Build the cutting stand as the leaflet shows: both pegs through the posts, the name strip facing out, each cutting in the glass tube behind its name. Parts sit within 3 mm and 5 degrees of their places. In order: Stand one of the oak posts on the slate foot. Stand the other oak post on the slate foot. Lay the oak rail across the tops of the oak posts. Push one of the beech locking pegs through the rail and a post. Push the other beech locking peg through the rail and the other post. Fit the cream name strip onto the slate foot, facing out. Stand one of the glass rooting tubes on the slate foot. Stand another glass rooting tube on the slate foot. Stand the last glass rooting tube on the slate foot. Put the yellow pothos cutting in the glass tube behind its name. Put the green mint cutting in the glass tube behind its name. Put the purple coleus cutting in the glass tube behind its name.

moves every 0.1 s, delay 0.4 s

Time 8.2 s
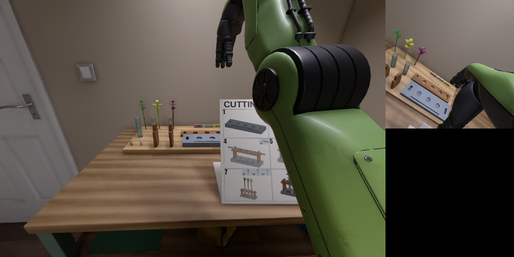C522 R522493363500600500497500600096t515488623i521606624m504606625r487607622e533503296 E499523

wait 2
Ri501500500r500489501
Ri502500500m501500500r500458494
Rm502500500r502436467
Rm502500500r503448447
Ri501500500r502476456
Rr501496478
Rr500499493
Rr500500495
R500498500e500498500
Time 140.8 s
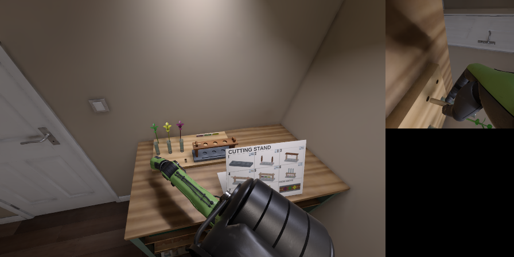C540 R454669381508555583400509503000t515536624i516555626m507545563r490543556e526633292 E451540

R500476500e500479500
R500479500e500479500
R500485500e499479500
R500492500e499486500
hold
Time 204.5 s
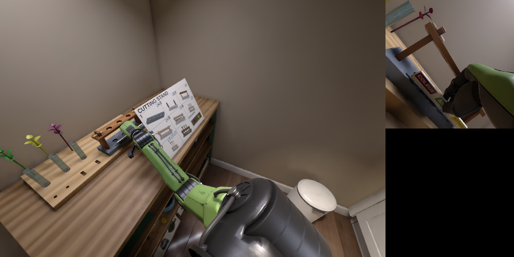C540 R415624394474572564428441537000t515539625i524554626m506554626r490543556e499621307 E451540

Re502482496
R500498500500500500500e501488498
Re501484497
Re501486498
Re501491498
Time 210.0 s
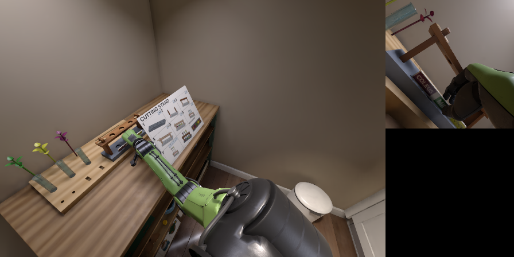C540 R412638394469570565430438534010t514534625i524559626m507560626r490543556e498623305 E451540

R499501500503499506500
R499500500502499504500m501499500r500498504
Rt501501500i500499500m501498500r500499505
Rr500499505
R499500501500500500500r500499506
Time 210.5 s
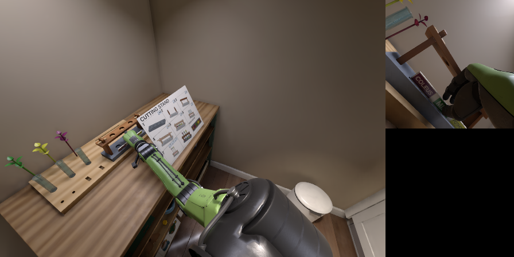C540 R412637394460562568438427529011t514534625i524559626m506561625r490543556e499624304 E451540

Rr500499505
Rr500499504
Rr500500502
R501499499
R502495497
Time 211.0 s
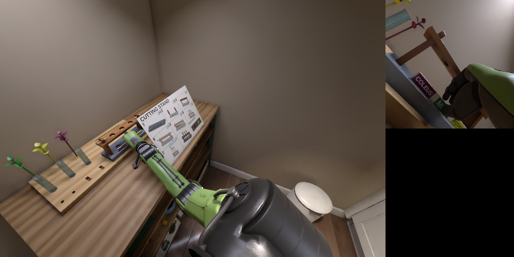C540 R411637394458560569440425528008t515535625i524558626m507559625r490541563e499624305 E451540

R504491494t500497500i500503500m500503500
R505487492t500488500i500512500m500511500
R507484490501500500500t500482500i500517500m500517500
R509480485502499502500
R509475479502498504500
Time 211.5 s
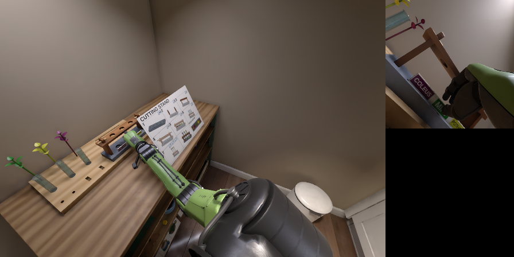C540 R412635393458560569440425528009t515535625i524559626m507559625r490540566e501625304 E451540

R505466472501498507500
R499457469499497509500
R495450472496498509500
R494446480494499506500
R498449499491502500500
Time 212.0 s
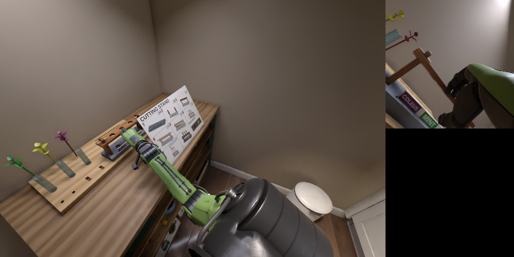C540 R416623383453556569443422525043t515517625i524575626m507576625r490540566e507629298 E451540

R502457519489505495500
R511468538489508493500
R519477550489511492500
R526483554490513494500
R529485553490513498500
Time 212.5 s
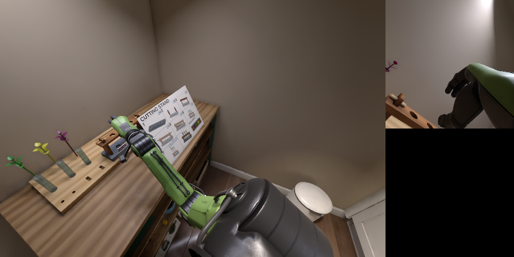C540 R415595381453563561448424538044t515517625i524576626m507576625r490540566e500625303 E451540

R532488552491514501500
R535488551491515504500
R537490550490516507500
R537492547489516509500
R531495539489515510500
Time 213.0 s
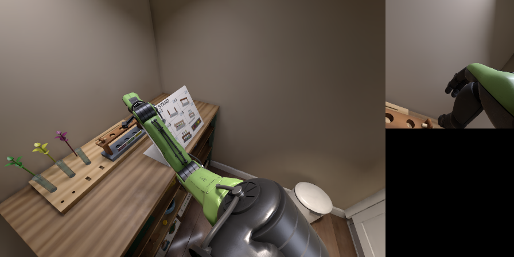C540 R428589405469576557454436561044t515517625i524576626m507576625r490540566e500610324 E451540

R524498529490512510500
R515500519492509507500
R508501510495506505500
R504500504
R502500501499501501500
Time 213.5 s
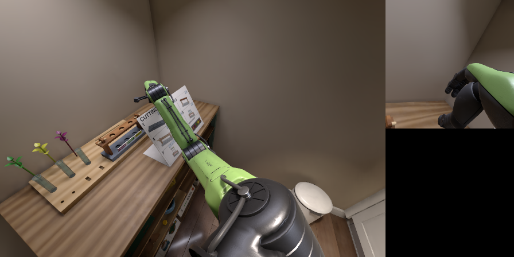C540 R444586427471582549483445582044t515517625i524576626m507576625r490540566e504598335 E451540

hold
hold
hold
B500500505
B500500514
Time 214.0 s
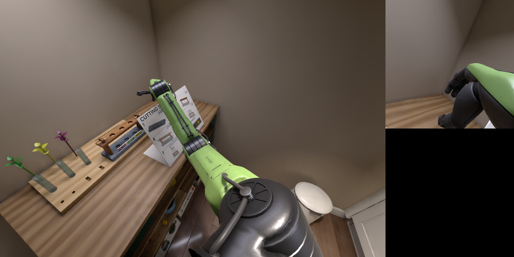C540 R446586429469583546490449585044t515517625i524576626m507576625r490540566e504595336 E451540

B500500526
B500500538
R498500499 B500500548
R498499499 B500500556
B500500563
B500500570
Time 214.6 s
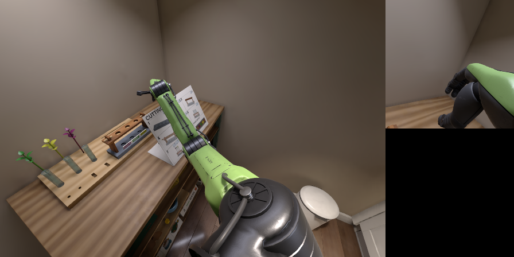C540 R446586429469583546490449585044t515517625i524576626m507576625r490540566e504595336 E451540

R499500499 B500500574
B500500578
B500500581
B500500582
R499500500 B500500581
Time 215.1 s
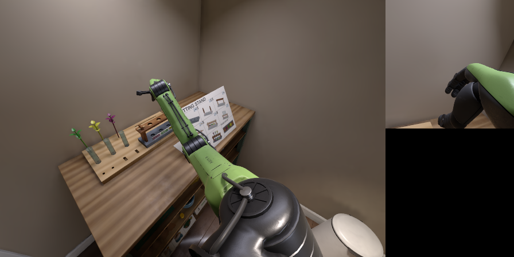C540 R446586429469583546490449585044t515517625i524576626m507576625r490540566e504595336 E451540

B500500578
B500500574
B500500570
R501499499 B500500563
B500500555
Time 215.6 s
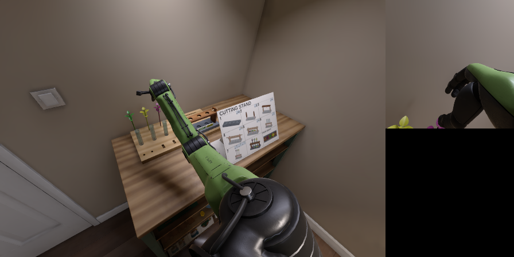C540 R446586429469583546489449585044t515517625i524576626m507576625r490540566e504595336 E451540

R501500500 B500500546
B500500536
R501500500 B500500526
B500500515
R502500500
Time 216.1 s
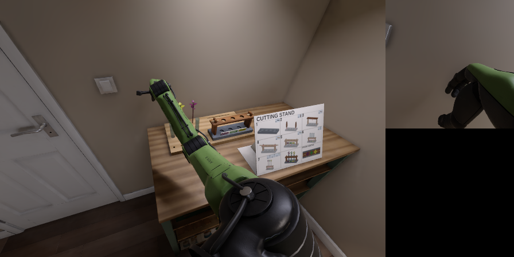C540 R446586429469583546490449585044t515517625i524576626m507576625r490540566e506595336 E451540

hold
hold
hold
hold
R505504497498502500500
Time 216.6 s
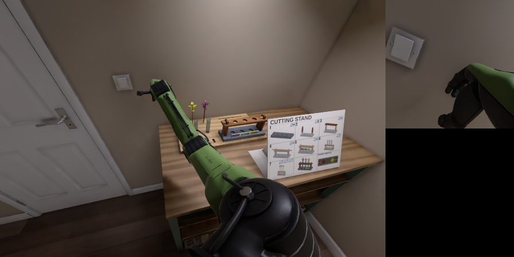C540 R447586429470583546490449585044t515517625i524576626m507576625r490540566e504596336 E451540

R513510494496503499500
R520519489493505497500
R525526485489507496500
R533531481485510493500
R540533478483512491500
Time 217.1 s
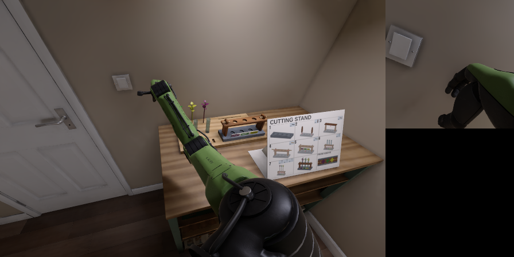C540 R449588428471585545492451587044t515517625i524576626m507576625r490540566e506597336 E451540

R546532478482514489500
R548528481482515489500
R544524486484515491500
R536521492487513493500
R523519498491509496500
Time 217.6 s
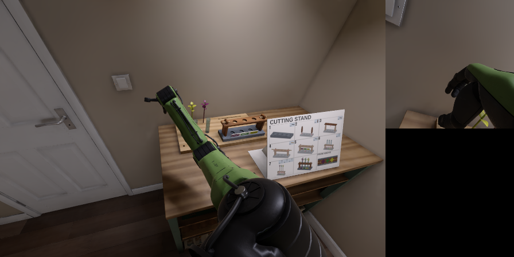C540 R468605417489596525505475597044t515517625i524576626m507576625r490540566e516602334 E451540

R510516502495505499500
R502510502
hold
hold
hold
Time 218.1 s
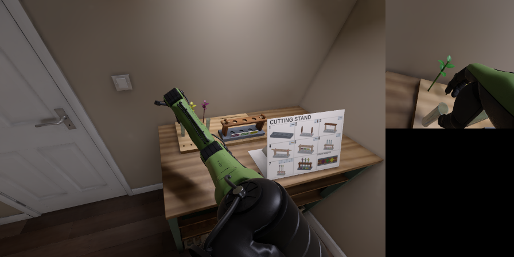C540 R484616413502600506522494597044t515517625i524576626m507576625r490540566e520601335 E451540

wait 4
R502503501500501500500
R504506503
R504511503500501500500
R502514501
R500515500
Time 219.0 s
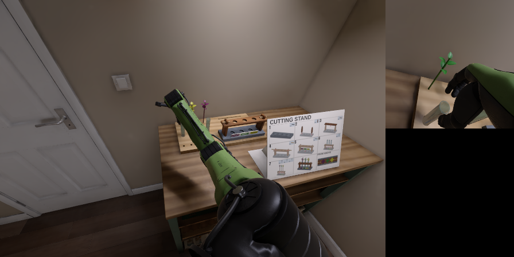C540 R484617413502600506522494597044t515517625i524576626m507576625r490540566e521602335 E451540

R500513499
R500508499
hold
hold
Rt500506500i500494500m500495500
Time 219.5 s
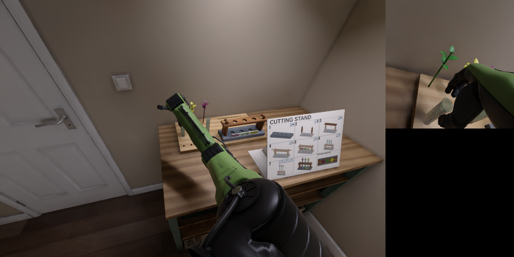C540 R485623414502600506524494597044t515517625i524576626m507576625r490540566e522604333 E451540

Rt500507500i500493500
Rt500507500i500493500m500495500
Rt500506500i500493500m500494500
Rt500505500i500493500m500495500
Rt500505500i500493500m500494500
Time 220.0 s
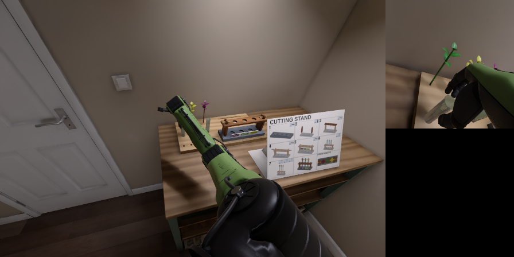C540 R485625414502600506524494597034t515522625i524570626m507572625r490540566e522604333 E451540

Rt500505500i500493500m500494500
Rt500501500i500497500m500494500
Ri500498499m500494500
Rt500506498i499495498m499498499
Rt501514496i499492498m499497498r500500498
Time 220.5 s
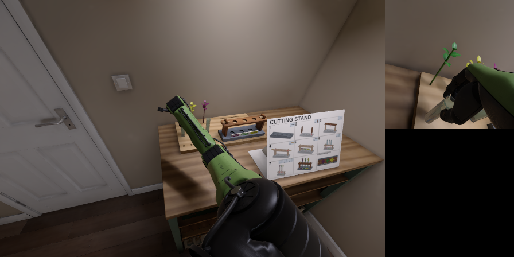C540 R485625414502600506524494597021t515528625i524562626m507565626r490540566e522604333 E451540

Rt501517495i499492498m499497497r500500497
Rt501515496m500495498
Rr500500497
Ri498492497m500494498r500500497
hold
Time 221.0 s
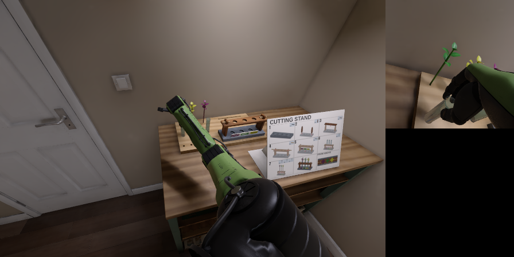C540 R485625414502600506524494597017t515529624i525560626m506563625r490540564e522604333 E451540

Rr500501497
R499498500
R499492500
R500487500t502514497r500501497
R500484500
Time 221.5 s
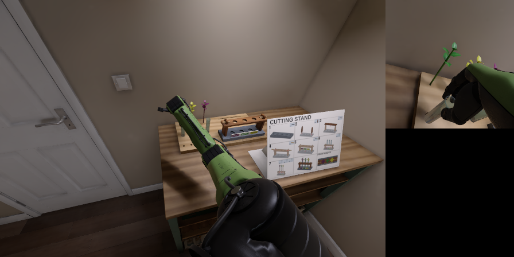C540 R485625414502600506524494597017t514529624i525560626m506563625r490541559e522604333 E451540

R500484500500501500500
R500490500
R500496500
hold
hold
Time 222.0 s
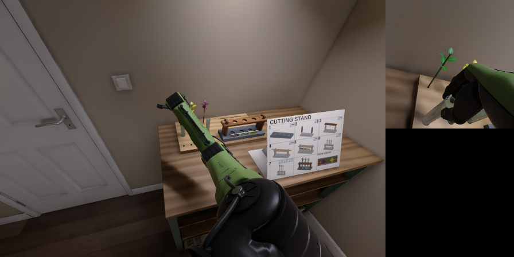C540 R485618414501600506524494597017t514529625i525560626m506563625r490542556e521602335 E451540

R499495498504499501500
R499489497508497501500
R499483493514495502500
R499479488519493503500
R501479480523489503500
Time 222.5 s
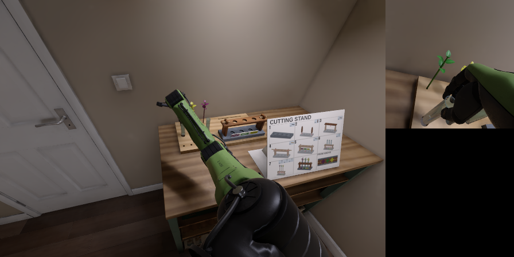C540 R485617414501600507524493597017t514529625i525560626m506563625r490542556e522602334 E451540

R503481475525485501500t503516495i498491497m500494497r500501500
R506490475523481499500t503517495i498490497m500493497
R509499480519479496500t503519494i497489497m500492497
R510507490514479494500
R510511501510479494500
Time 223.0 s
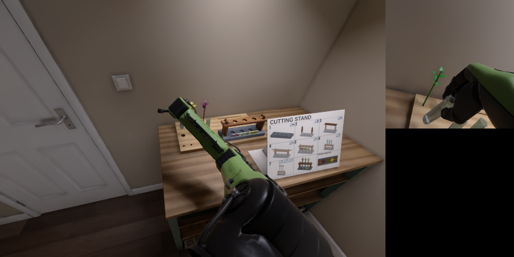C540 R485607408493591541508459591017t515529625i525560626m506562625r490542556e542607329 E451540

R511510510506479494500i498488496
R512507517503480494500
R513500522501481494500
R512493525499482494500
R510485526497483494500
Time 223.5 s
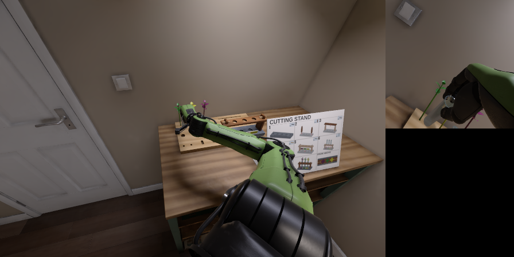C540 R490608405482580557471440574016t515530625i524560626m506562625r490543556e573585327 E451540

R508480525496484494500
R506474523495484494500
R506470520494484494500
R506466516494485494500
R506464512494486493500
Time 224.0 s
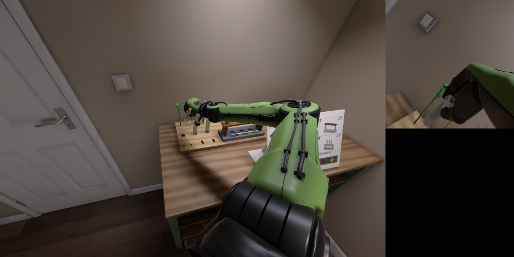C540 R495604417473584548442446562016t515530625i524560626m506562625r490543556e574552334 E451540

R508462509493487492500
R510462505493487491500
R514463501493487491500
R519466498493488491500
R527471495493489491500
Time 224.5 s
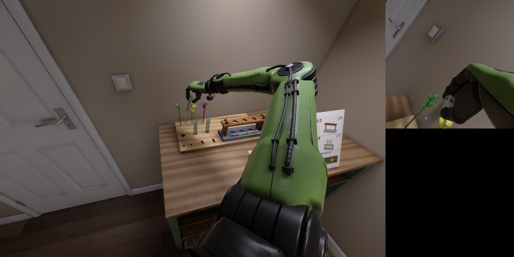C540 R500585425474592528420463547016t515530625i524560626m506562625r490543556e562531338 E451540

R535476493493490491500
R547486491493491491500t501518494
R557498490494493491500
R561512490495497493500
R561521491496500495500
